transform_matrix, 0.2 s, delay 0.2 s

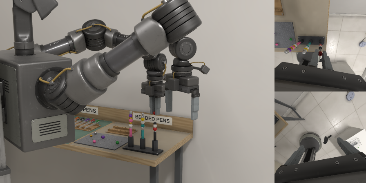R 428 -347 278, 0 0 -100, 0 -100 0, 110. L 594 -1 178, 0 0 -100, 24 -97 0, 14. Camera -478 -1349 640, 58 79 -21, 81 -59 -1
right matrix: 1.000 0.000 -0.001 0.428 0.000 -1.000 0.000 -0.347 -0.001 0.000 -1.000 0.278; gripper: 0.110
left matrix: 0.972 0.236 -0.004 0.594 0.236 -0.972 -0.004 -0.001 -0.005 0.003 -1.000 0.178; gripper: 0.014

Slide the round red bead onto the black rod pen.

right matrix: 1.000 -0.001 -0.001 0.428 -0.001 -1.000 0.000 -0.346 -0.001 0.000 -1.000 0.278
left matrix: 0.972 0.235 -0.002 0.594 0.235 -0.972 -0.004 0.000 -0.003 0.004 -1.000 0.152; gripper: 0.012
